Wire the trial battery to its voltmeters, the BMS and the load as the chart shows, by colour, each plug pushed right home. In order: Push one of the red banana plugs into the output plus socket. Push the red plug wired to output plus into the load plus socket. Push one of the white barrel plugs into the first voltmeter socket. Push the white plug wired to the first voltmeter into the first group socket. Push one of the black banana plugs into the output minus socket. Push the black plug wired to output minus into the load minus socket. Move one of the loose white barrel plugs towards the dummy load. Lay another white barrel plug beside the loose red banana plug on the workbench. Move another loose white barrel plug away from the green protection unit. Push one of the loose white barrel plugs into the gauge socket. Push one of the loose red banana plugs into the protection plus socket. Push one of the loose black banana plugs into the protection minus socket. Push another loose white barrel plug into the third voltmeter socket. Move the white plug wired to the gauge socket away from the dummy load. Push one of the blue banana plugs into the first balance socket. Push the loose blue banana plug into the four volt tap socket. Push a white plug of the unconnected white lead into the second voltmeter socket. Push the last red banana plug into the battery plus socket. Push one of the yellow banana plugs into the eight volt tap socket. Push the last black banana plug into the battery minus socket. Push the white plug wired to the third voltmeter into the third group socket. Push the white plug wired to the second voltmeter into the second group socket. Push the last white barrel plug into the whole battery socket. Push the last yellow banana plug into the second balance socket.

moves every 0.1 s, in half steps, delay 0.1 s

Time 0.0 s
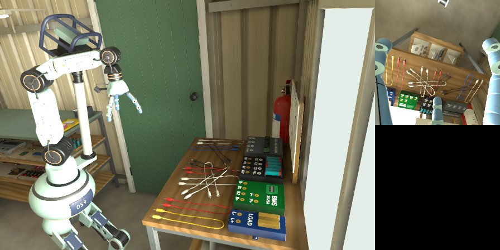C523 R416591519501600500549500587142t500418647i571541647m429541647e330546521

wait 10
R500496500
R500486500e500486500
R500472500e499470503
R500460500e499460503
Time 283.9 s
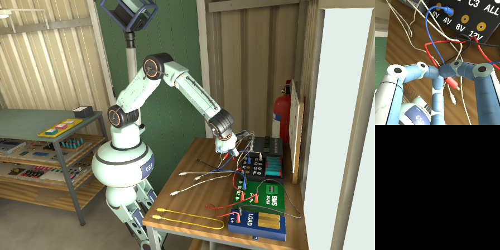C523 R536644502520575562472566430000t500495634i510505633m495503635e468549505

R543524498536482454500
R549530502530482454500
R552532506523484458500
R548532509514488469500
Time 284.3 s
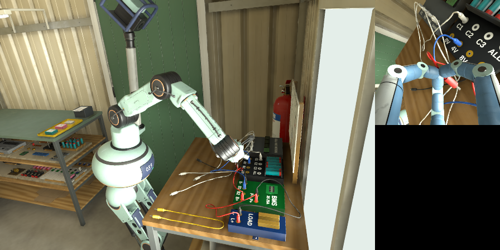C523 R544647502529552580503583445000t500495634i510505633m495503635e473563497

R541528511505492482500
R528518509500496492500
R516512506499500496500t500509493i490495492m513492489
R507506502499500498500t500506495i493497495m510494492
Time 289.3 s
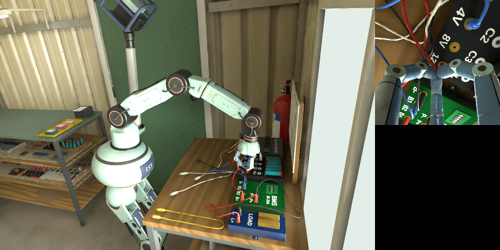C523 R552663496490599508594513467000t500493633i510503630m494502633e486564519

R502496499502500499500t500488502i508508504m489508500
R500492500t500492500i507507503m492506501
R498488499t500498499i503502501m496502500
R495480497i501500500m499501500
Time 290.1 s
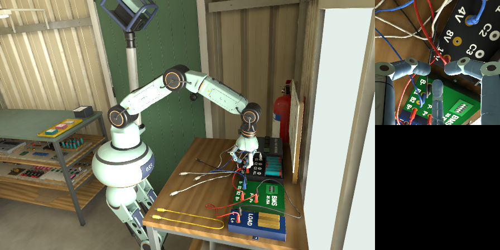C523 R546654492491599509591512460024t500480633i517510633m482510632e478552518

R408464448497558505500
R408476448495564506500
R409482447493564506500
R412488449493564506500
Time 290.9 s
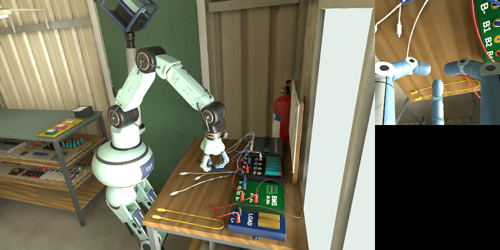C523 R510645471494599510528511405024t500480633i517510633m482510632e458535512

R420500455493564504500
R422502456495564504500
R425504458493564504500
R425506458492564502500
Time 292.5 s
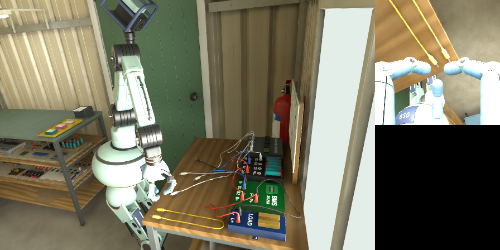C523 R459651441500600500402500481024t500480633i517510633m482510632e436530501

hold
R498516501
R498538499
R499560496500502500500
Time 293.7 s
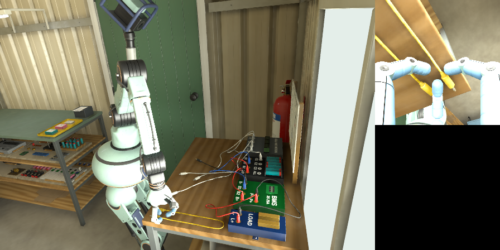C523 R459678440500600500402500483024t500480633i517510633m482510632e442544487

R500502500
hold
hold
Rt500505500i496498500m504498500
hold
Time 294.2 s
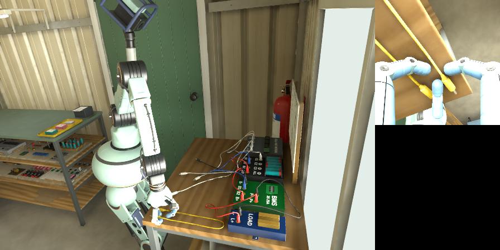C523 R459679440500600500402500482022t500481633i516509633m483510633e442544487

Rt500505500i496497500m504497500
Rt500504500i496497500m504497500
Rt500504500i496497500m504497500
Rt500504500i495498500m504498500
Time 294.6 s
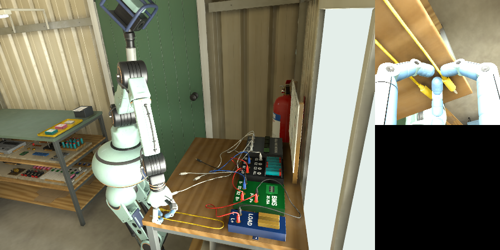C523 R459679440500600500402500482010t500487633i511506633m488506633e442544487

Rt500504500i495498500m505498500
Rt500505500i495497500m505498500
Rt500505499i499499499m505498499
Rt500506499m506497499
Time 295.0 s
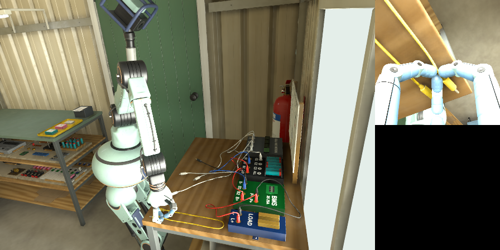C523 R459679440500600500402500482004t500491634i509506634m491505634e442544487

Rt500506499m506497499
Rt500506499i499499499m506497499
Rt500506499m506497499
Rm507497499
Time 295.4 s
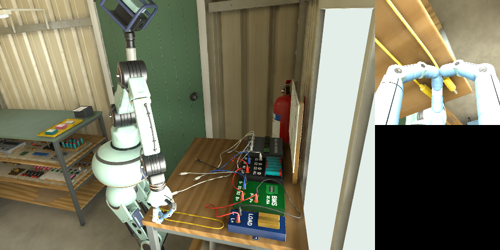C523 R459679441500600500402500482001t500495634i511507634m493503634e442544487

Rt500506496i493495495m508496494
Rt500510492i487492490m513493489
R499504498t500513489i484490486m517490484
R499498498i485490487m517490485
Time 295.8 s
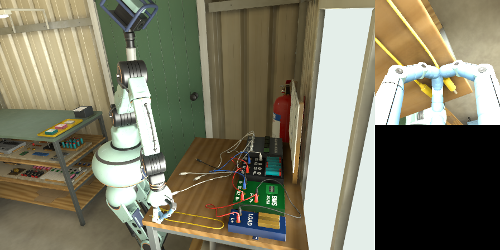C523 R459679441500600500402500482000t500496634i509506634m494504634e442544487

R499490498
R500478500t500509493i489493492m513492490
R500466500t500507495i492494494m510494493
R500454500
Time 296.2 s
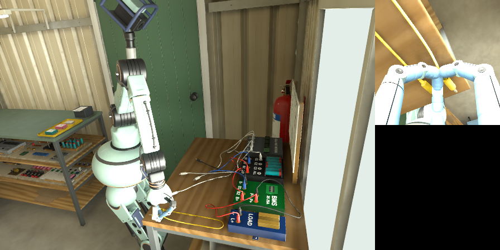C523 R459674440500600500402500482000t500496634i509506634m494504635e441541489

R500444500t500507495
R500440500
R500442500
R500452500
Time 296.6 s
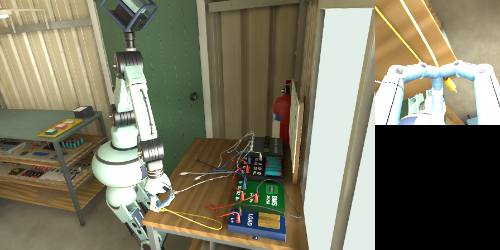C523 R459663440500600500402500482000t500496634i509506634m494504635e439536494

R500466500
R500482500
hold
hold
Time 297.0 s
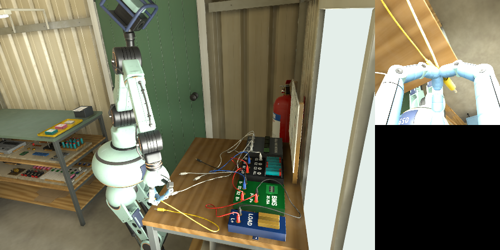C523 R458656441500600500402500483000t500496634i509506634m493504635e437532498

hold
hold
R506494515502496499500
R517488535502492499500
R526482559502488499500
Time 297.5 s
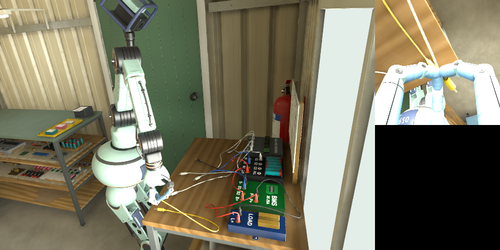C523 R460656443500600501402500480000t500496634i509506634m493504635e437531501

R536476579506484498500
R542472586510478497500m511494492
R544472585515474494500t500509493i490493492m512493490
R550472583518472491500i489493491m513492489
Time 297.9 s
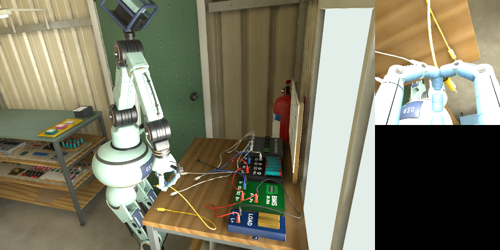C523 R468650460501600505406503467000t500496634i509506634m494504635e438525511

R552474578521470487500t500510492i487492490m514492488
R559474574525468484500t500511491i486491489m516491487
R566474568528468481500t500512490i485490487m517490485
R573476562531466476500
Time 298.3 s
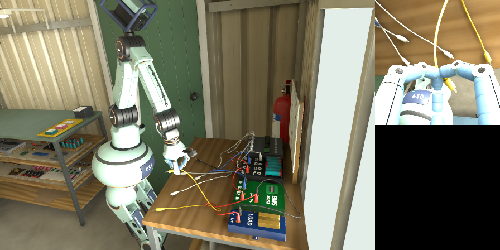C523 R478645476506598519415515450000t500496634i509506633m494504635e439523516

R578478558531464472500i486491488
R582480553530464468500
R585484548532466466500
R588488543532466461500
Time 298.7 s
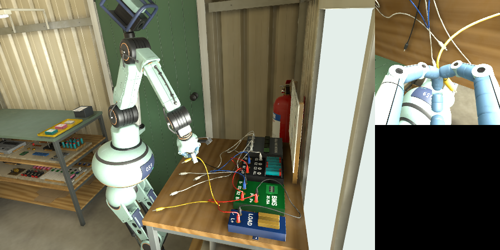C523 R498639491517588545440546435000t500496634i509506633m493504635e446528513

R593492541531466457500
R594498537529468456500
R596504534529470456500
R595512532528472454500
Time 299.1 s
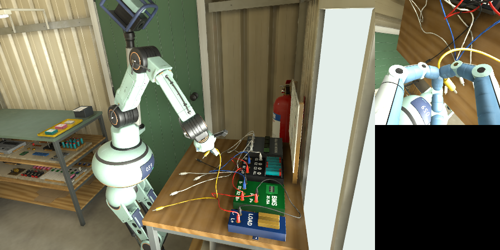C523 R515637500525571566470570435000t500496634i509506633m493504635e455536507

R596522530526474455500
R593532527521478456500
R591538527515480460500
R585542525509484468500
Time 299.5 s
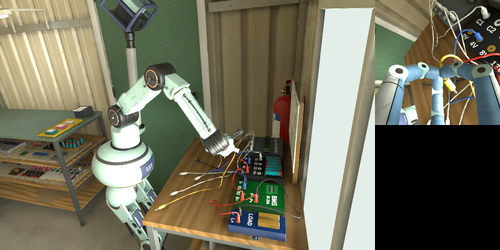C523 R536641507528549582507584447000t500496634i509506633m493503635e468554500

R575542520503488476500
R561538515499490482500
R547532511496492487500
R531522507498496492500t500511491i488492490m515492487
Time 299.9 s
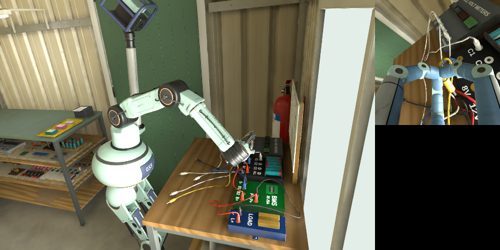C523 R553650513526541587530582452000t500496634i509506633m493503635e480574500

R520512504499500496500t500508494i492494494m511494491
R509506502t500507495i493495495m510495493
hold
R500500500499500498500
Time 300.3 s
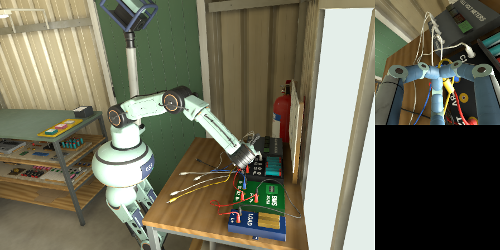C523 R557652514526542587533581452000t500496634i509506633m493503635e482577500

hold
hold
hold
hold
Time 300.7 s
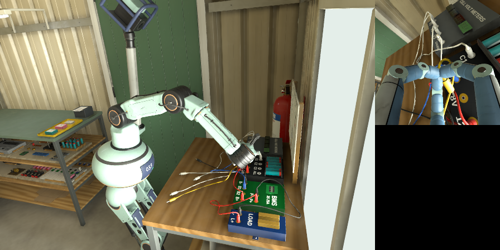C523 R557652514526542587534581451000t500496634i509506633m493503635e482577500

hold
hold
hold
hold
